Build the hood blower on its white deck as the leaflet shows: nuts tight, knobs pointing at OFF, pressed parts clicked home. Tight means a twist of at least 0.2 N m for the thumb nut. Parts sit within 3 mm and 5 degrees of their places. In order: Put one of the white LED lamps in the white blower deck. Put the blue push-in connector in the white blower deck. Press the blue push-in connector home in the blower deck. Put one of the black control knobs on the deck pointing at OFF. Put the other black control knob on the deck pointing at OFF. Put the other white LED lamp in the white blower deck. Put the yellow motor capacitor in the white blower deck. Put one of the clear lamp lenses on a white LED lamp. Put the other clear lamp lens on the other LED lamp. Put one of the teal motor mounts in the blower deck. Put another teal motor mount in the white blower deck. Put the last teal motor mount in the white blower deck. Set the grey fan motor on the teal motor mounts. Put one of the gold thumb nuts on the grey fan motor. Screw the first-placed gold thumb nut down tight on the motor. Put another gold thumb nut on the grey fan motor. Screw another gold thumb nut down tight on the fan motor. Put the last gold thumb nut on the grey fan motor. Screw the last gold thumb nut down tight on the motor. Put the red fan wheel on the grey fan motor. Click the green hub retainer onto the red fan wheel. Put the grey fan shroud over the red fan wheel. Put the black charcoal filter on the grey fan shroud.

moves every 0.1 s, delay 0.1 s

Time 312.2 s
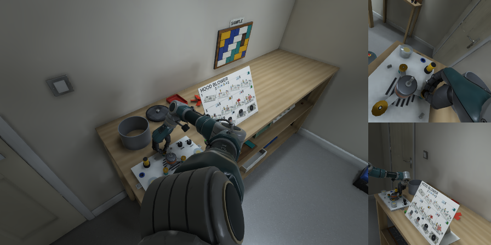C543 R475672386505600493411501454003t516540622i523558624m506559624r490541563l479540556e531599337 E417543

Rt500502499i499498500
R502502497l500500499
R502505497t500498500i500501500m500499499l500499500
R502508497500497500500t500491502i501506501m500504501r500500502l500500501
R502509497499480501500t500486503i501509501m500507501l501499503
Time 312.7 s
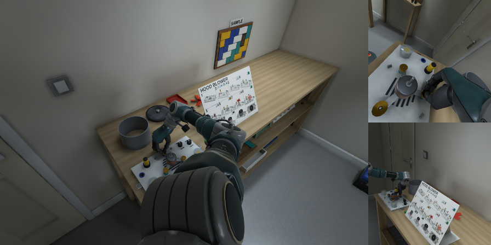C543 R475673387505600494412501453002t515541621i523557624m506559624r490541563l478539557e531599338 E417543

R502509497498463502500t500485503i501508501m500507501r500500502l500500502
R502509498498457502500t500482504r500500502
R503509498498459502500t499480505i500502500l500500501
R503508498498463502500t497487505i500497500m500497500
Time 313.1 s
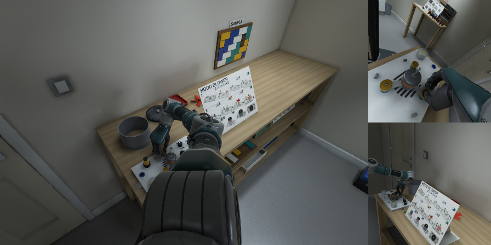C543 R475673387504600494445497417010t518541620i524566625m506566625r490540565l478539559e516597344 E417543

R503507498499477501500t496489504i499498499m500499499
R502507497499491500500t497498502i499493498m500494498r500500498l501500498
Rt498509498i498489497m500490496r500500497
Rt500515494i498486496m499486495r500500497l501500497
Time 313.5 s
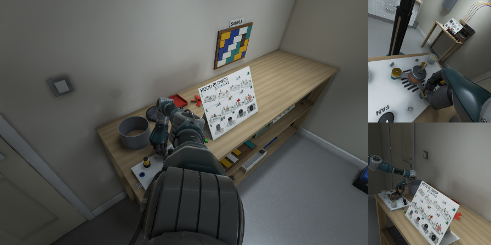C543 R476673388505600493470495405002t518545619i523562624m506563624r490541565l479539559e502595346 E417543

Rt499509496i499491497m499490496r500500497l501500497
R502506497501502500500t499501500i500496499m500495498r500500497
R502505499502515499500t499494503i500499500m500499500r500500497l500500498
R501505498502529498500t498489505i500502501m501502501l500501498
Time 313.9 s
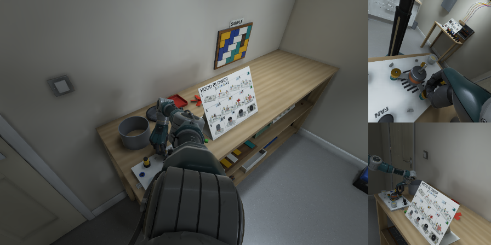C543 R476673387505600493467495406000t518550617i523558623m506559623r490540561l479539555e502595346 E417543

R502505498502537497500t498486506i500503501m500503502r500501499l500501499
R501505498503543497500m500502501l500501500
R501506498503548497500t498490505i500498500m500498500
R502506498503552497500e557508473
